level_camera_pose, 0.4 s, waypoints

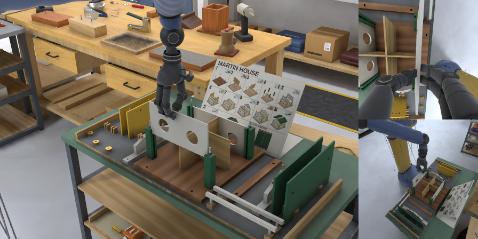R -45 703 1320, -4 100 -7, -68 -7 -73, 0, tips 0 -12 176, 15 10 178, -15 11 178. Base. Camera 968, -1 49 87, 100 3 0
R489676580496600493432493427000t500500500i500500500m500500500 B500500500

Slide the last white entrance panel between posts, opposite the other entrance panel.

R489689580496600494431493428000t500530482i500472485m500476488
